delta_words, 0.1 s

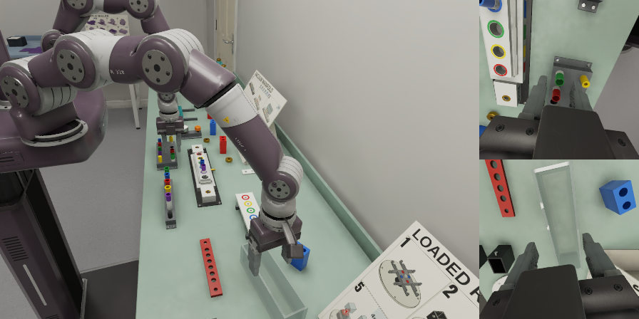R 89 522 420, 0 100 0, 91 0 42, 72. L -234 559 960, 0 100 0, -97 0 -23, 38. Base. Camera 1436, 2 53 85, 100 -4 0

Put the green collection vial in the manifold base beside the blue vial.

R right 0 L left 2 down 2 away 1 tipaway 0 B500500500
